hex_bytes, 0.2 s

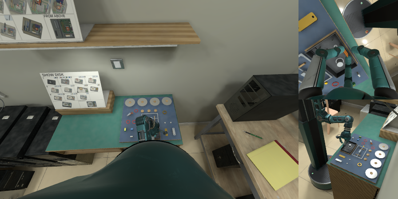R 23 799 239, 1 97 -23, -84 -12 -53, 23, tips 0 -20 152, 16 9 151, -18 10 153. Base. Head 7 54. Camera 1730, 0 81 59, 100 0 0

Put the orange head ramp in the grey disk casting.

8267CB7FF800800800DD4800800800800800800800800800800800800800800
